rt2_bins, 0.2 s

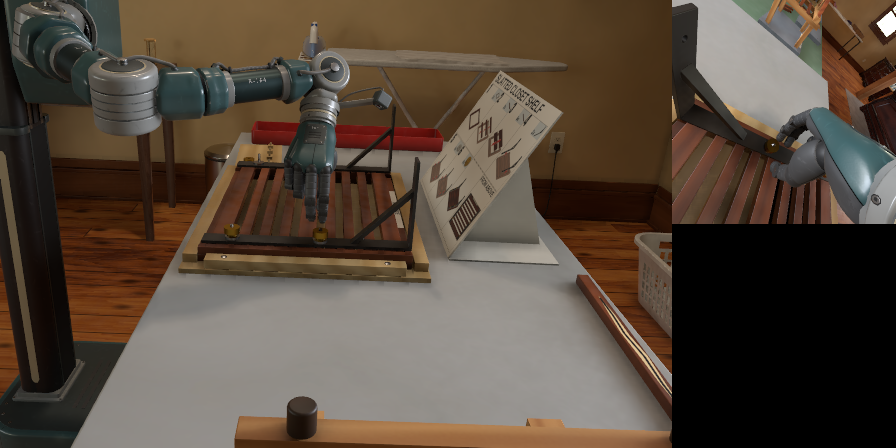R 572 -387 91, 0 0 -100, -12 -99 0, 30, tips 15 24 125, 24 70 125, 6 69 125, -10 40 66, -22 40 59. Base. Camera 581 -1366 464, 2 93 -38, 100 0 5

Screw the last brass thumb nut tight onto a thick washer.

0 119 157 133 126 126 186 175 128 128 128 128 128 128 128 128 128 128 128 128 129 127 129 128 128 128
